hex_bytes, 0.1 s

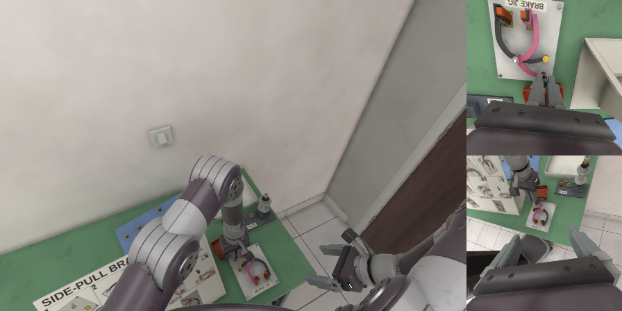R 236 655 239, -55 75 36, 62 8 78, 94. L 6 846 345, 2 100 -8, -93 -1 -36, 10. Base. Camera 909, 0 70 72, 100 0 0

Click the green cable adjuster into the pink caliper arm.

8008008008008008000007FB7FE7F77FE8007CBFFF800800800
